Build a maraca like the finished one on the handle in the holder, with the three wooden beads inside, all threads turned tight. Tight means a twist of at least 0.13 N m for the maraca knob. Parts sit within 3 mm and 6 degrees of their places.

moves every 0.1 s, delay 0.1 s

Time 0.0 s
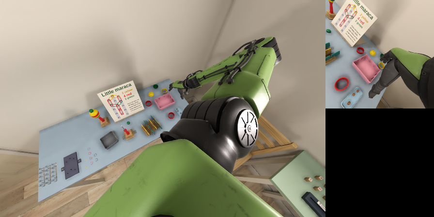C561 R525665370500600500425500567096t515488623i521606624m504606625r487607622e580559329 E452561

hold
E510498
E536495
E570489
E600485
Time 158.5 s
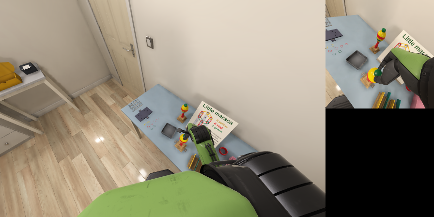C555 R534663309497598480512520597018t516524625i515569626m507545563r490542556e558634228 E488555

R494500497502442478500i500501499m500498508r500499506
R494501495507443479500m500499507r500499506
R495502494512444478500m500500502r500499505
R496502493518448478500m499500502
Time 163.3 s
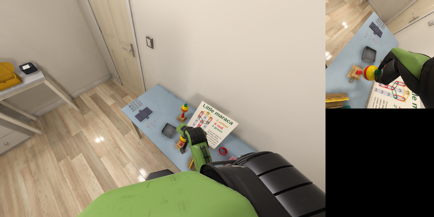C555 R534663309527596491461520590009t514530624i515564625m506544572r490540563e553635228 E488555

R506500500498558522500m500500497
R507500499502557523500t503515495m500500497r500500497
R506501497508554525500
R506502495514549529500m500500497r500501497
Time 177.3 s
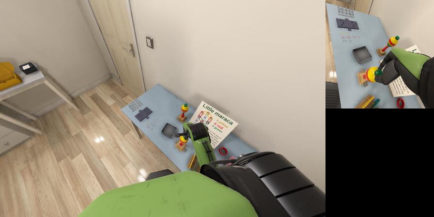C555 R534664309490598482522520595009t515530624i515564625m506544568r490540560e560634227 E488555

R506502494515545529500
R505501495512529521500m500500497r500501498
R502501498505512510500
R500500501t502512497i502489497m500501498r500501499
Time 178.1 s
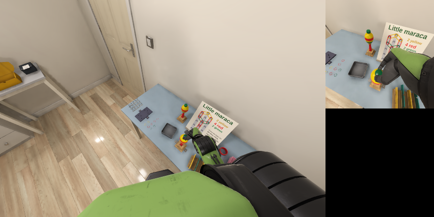C555 R535664308456589512562521575011t515529624i515565625m507545563r490543556e569627215 E488555

R499500501499499499500t501504499i501496499
R499500502497496496500t500501500i500499500m500499500r500500499
R498500502494489490500t500499500i500501500m500500499r500500499
R496500504490475482500t500497500i500502500
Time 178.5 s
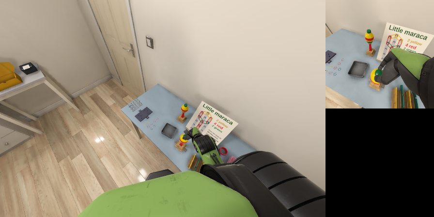C555 R535664308459591508560521577011t515529624i515565625m507545563r490543556e567629218 E488555

R494500505488461476500t500497500i500503500
R493499505490451475500
R493499502494445476500t500498500i500501500m500500502r500499502
R493500499499443477500m500499506r500499505
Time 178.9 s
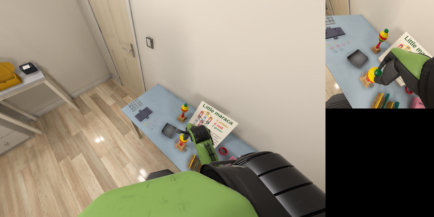C555 R534664309500598480506520598016t515526624i515568625m507545563r490542556e557635229 E488555

R494500496504442478500i500501500r500499505
R495501494509443478500m500499504r500499506
R495502494514445478500m500500502r500499505
R496502493520450477500m500500502r500499504
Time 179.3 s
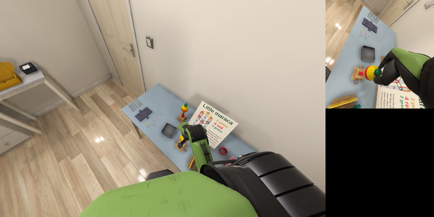C555 R534664308536593501445520581017t515525624i515569625m507544568r490541563e551634221 E488555

R497502493522459479500t500505500i500495500m499500506
R499502493518473485500r500500501
R500501497510487492500t500505500i500495500
R500500501499500500500t500502500i500499500
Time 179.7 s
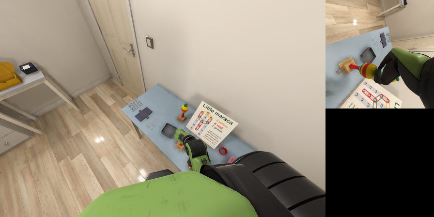C555 R533664308546576546416520551012t516528625i515566626m506543574r490540566e549629206 E488555

R500499505489514508500t500505498i501494498m500500499
R501498508481531517500t501511497i502488497m500500497r500500497
R502497508478545522500t501515495i502484495
R504498507481552523500m500500497r500500497
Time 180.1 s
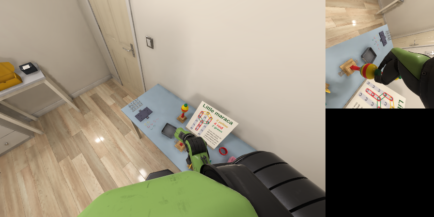C555 R534664309542589518430519569010t515529624i516564625m506543572r490540564e551634220 E488555

R505499505487555522500t502516496m500500497r500500497
R506499503492557522500m500500497
R506499501497558522500m500500497r500500497
R507500499502557523500
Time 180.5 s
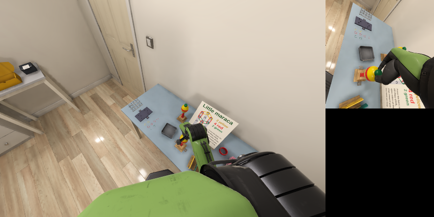C555 R534664309509598481493520598009t514530624i515564625m506544569r490540561e556635229 E488555

R506501497507555525500t504516495m500500497r500501497
R506502495513550529500
R506502494514540527500m500500497r500501498
R504501496509522517500
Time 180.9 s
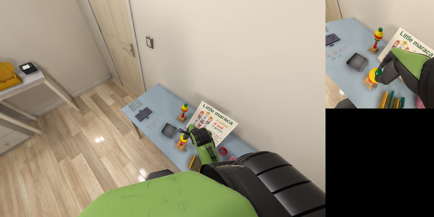C555 R535664308463593503555519581009t514530624i515564625m506544565r490541558e567629217 E488555

Rm500501498r500501499
hold
hold
hold
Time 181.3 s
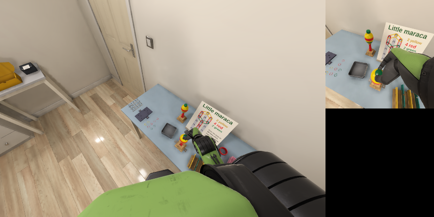C555 R535664308455589512562521575010t514530624i515564625m506545563r490542556e569627215 E488555

hold
hold
hold
Rt504514496i502490497r500501499
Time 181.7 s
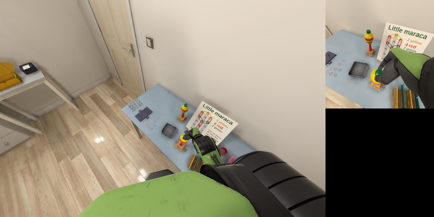C555 R535664308455589512562521575010t514530624i515564625m506545563r490542556e569627215 E488555

Rt503502500i501502501m500497509r500501500
Rt502487502i503520503m499506538r500499503
Rt499469501i505534501m498540558r500497506
Rt499463499i504531499m499556549r500499507
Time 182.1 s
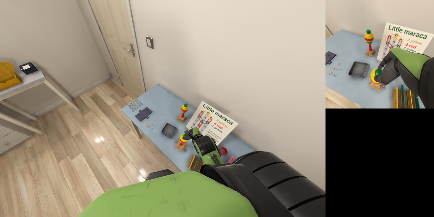C555 R535664308455589512562521575022t516523626i517577628m505543590r490542558e569627215 E488555

Ri503515498m501550522r500499506
Rt500486497i504510497m501529503r500499505
Rt500493498m501514499
Rt500496499r500500501
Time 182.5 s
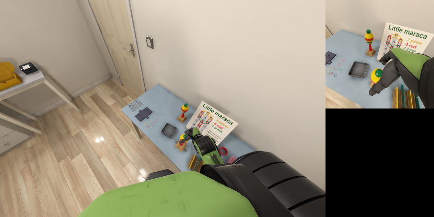C555 R535664308455589512562521575096t515491624i522603625m506602626r490540566e569627215 E488555

hold
R500500500499498499500t500513501i500489501m501491500
R499500501498495496500t500517501i500484501m500487500
R499499501497492493500i500486500m500488500
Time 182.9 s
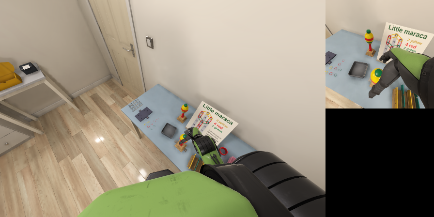C555 R535664308456589511561521576090t515495624i524598625m506601625r490540566e568628216 E488555

R499499502496488491500t500512500i500488500m500488500
R498499502497486490500t500515500i500487500m500488500
R498500502497485490500t500514500i500487500m500488500
R498500501497484490500t500511500i500488500m500488500
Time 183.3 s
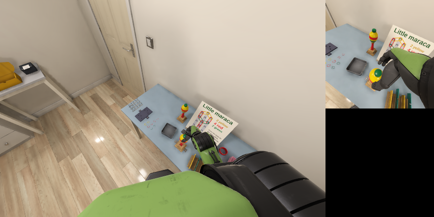C555 R535664309469595499548517586050t515516624i524578625m506583625r490540566e565630220 E488555

R498500501498484491500t500509500i500489500m500488500
R497500501499484491500t500508500i500495500m500488500
R497500501499483491500t500502500i500496500m500495500
R498500501500483491500t500502500m500496500
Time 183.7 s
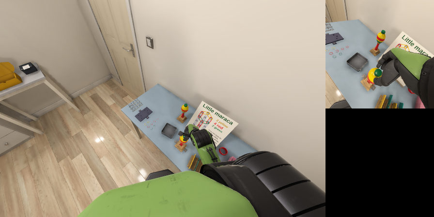C555 R535664309481598491531514594030t515525624i524569625m506570625r490540566e562632223 E488555

R498500500500483492500t500502500i500498500m500499500
R498500500501484492500t500501500m500498500
R497499500501483492500t500504499i500498499m500498499
R497499500501483492500t500501500i500500501m500499500
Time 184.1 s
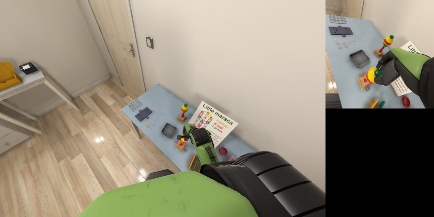C555 R534664309497599489506511599026t515526624i524567625m506567625r490540566e560633223 E488555

R497500499502483492500i500501500
R498500499503484492500
R498500499503484492500
R498500499504484492500
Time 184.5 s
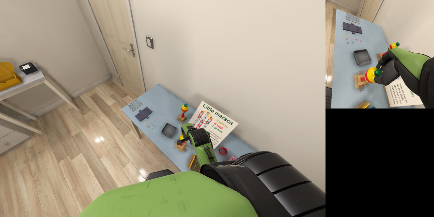C555 R534664309509599493486509599026t515527624i524567625m506567625r490540566e558633222 E488555

R498501498504484492500
R498501498504485493500
R498500499504488494500
R498500499503492496500
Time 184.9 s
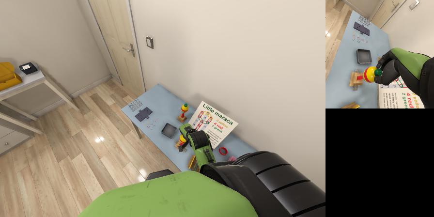C555 R534664309521598502465506594026t515527624i524568625m506567625r490540566e557632219 E488555

hold
hold
hold
hold
hold
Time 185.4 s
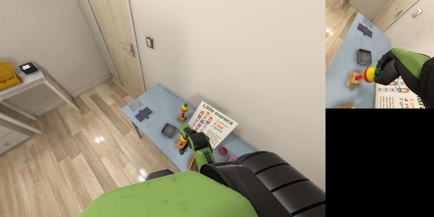C555 R534664309523597504461505592026t515527624i524568625m506567625r490540566e556632218 E488555

R500500501
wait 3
Rt500505500i500496500m500495500
hold
Rt500505500i500496500m500495500
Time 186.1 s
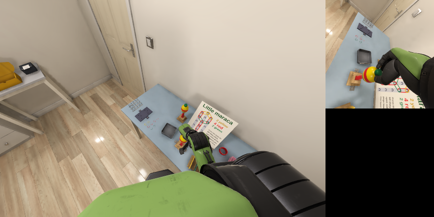C555 R534664309523597504461505592021t515529625i524565625m506565626r490540566e556632218 E488555

Rt500499500i500496501m500500499
Ri500496500m500501499
Rt500505499i500499500m500497499
Rt501518495i499495498m500492498r500500498
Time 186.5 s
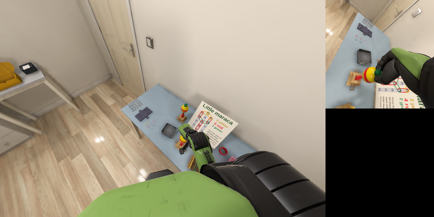C555 R534664309523597504461505592021t515528625i524562626m506564625r490540566e556632218 E488555

Rt502520494i499494497m500491497r500500497
Rt502520493i498492497m500490496r500500497
Rt502520493i498491497m499489496r500500497
Rr500500497
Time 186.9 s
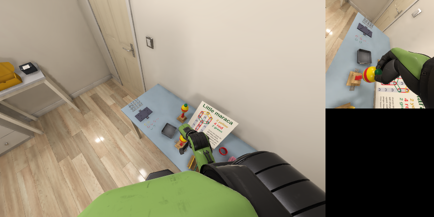C555 R534664309523597504461505592017t516531624i523563625m506564625r490540562e556632218 E488555

Rr500500497
Rt501519494r500500497
R500500500499502501500
R500499500499505503500r500501497
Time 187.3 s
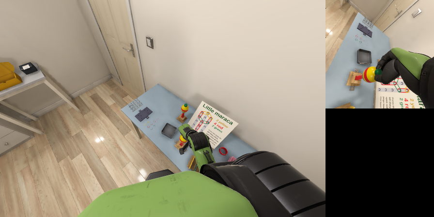C555 R534664309522598504462505593017t515531624i523562625m506563625r490540559e556632218 E488555

R501499501498511506500
R502499501497519510500
R503499502496525514500t502523492i499490497m500488495r500501499
R503500501497527515500t503525490i499489496m500487494
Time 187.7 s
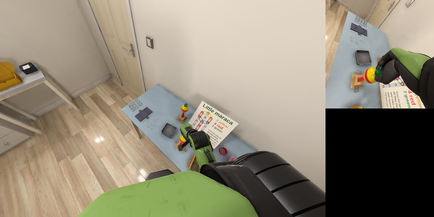C555 R534664309506600496489505599017t513531624i524561625m506563625r490542556e559632220 E488555

R504500500499527516500t504528489i498488496m500485494r500502499
R504500499501527516500
R503500499502524516500t506527489
R503500499502519513500
